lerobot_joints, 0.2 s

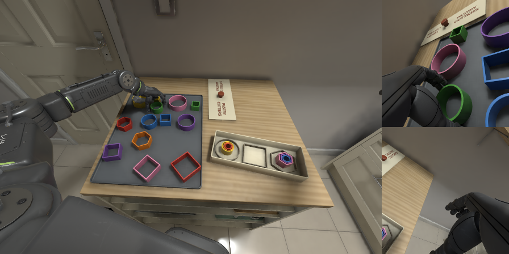R joints -6 124 23 118 -78 57 -136, 466 -293 321, 0 0 -100, 100 0 0, 81, tips 13 -10 103, 18 89 104, 3 90 105, -11 90 102, -24 88 86. L joints 64 62 -73 80 93 -46 -24, 584 349 31, 0 0 -100, -83 56 0, 70, tips 12 2 104, 20 -81 105, 6 -80 105, -9 -34 56, -18 -33 50. Torso joints 705. Base. Head 18 51. Camera 126 24 530, 60 20 -77, 32 -95 0
{"right_j1.pos": -6.2, "right_j2.pos": 124.2, "right_j3.pos": 22.7, "right_j4.pos": 118.2, "right_j5.pos": -78.1, "right_j6.pos": 57.0, "right_j7.pos": -136.0, "right_grip.pos": 100, "right_thumb_x.pos": 12.5, "right_thumb_y.pos": -10.3, "right_thumb_z.pos": 103.3, "right_index_x.pos": 17.8, "right_index_y.pos": 89.0, "right_index_z.pos": 104.3, "right_middle_x.pos": 3.3, "right_middle_y.pos": 89.6, "right_middle_z.pos": 105.3, "right_ring_x.pos": -10.6, "right_ring_y.pos": 89.9, "right_ring_z.pos": 102.2, "right_little_x.pos": -23.7, "right_little_y.pos": 87.8, "right_little_z.pos": 85.8, "left_j1.pos": 63.5, "left_j2.pos": 62.2, "left_j3.pos": -72.9, "left_j4.pos": 79.9, "left_j5.pos": 93.3, "left_j6.pos": -46.3, "left_j7.pos": -23.6, "left_grip.pos": 87, "left_thumb_x.pos": 12.5, "left_thumb_y.pos": 2.0, "left_thumb_z.pos": 104.3, "left_index_x.pos": 19.8, "left_index_y.pos": -80.6, "left_index_z.pos": 105.3, "left_middle_x.pos": 5.6, "left_middle_y.pos": -80.1, "left_middle_z.pos": 105.4, "left_ring_x.pos": -8.5, "left_ring_y.pos": -34.1, "left_ring_z.pos": 55.7, "left_little_x.pos": -18.3, "left_little_y.pos": -32.7, "left_little_z.pos": 50.3, "t1.pos": 704.6, "forward.pos": 0.0, "left.pos": 0.0, "turn_left.pos": 0.0, "pan.pos": 18.4, "tilt.pos": 50.6}

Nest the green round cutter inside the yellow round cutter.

{"right_j1.pos": -6.2, "right_j2.pos": 124.2, "right_j3.pos": 22.7, "right_j4.pos": 118.2, "right_j5.pos": -78.1, "right_j6.pos": 57.0, "right_j7.pos": -136.0, "right_grip.pos": 100, "right_thumb_x.pos": 12.5, "right_thumb_y.pos": -10.3, "right_thumb_z.pos": 103.3, "right_index_x.pos": 17.8, "right_index_y.pos": 89.0, "right_index_z.pos": 104.3, "right_middle_x.pos": 3.3, "right_middle_y.pos": 89.6, "right_middle_z.pos": 105.3, "right_ring_x.pos": -10.6, "right_ring_y.pos": 89.9, "right_ring_z.pos": 102.2, "right_little_x.pos": -23.7, "right_little_y.pos": 87.8, "right_little_z.pos": 85.8, "left_j1.pos": 63.5, "left_j2.pos": 62.2, "left_j3.pos": -73.0, "left_j4.pos": 80.3, "left_j5.pos": 93.0, "left_j6.pos": -46.2, "left_j7.pos": -23.2, "left_grip.pos": 87, "left_thumb_x.pos": 12.5, "left_thumb_y.pos": 2.1, "left_thumb_z.pos": 104.3, "left_index_x.pos": 19.7, "left_index_y.pos": -80.1, "left_index_z.pos": 105.3, "left_middle_x.pos": 5.6, "left_middle_y.pos": -80.3, "left_middle_z.pos": 105.4, "left_ring_x.pos": -8.6, "left_ring_y.pos": -34.1, "left_ring_z.pos": 54.9, "left_little_x.pos": -18.1, "left_little_y.pos": -32.7, "left_little_z.pos": 50.3, "t1.pos": 704.6, "forward.pos": -0.1, "left.pos": -0.1, "turn_left.pos": 0.0, "pan.pos": 18.4, "tilt.pos": 50.6}
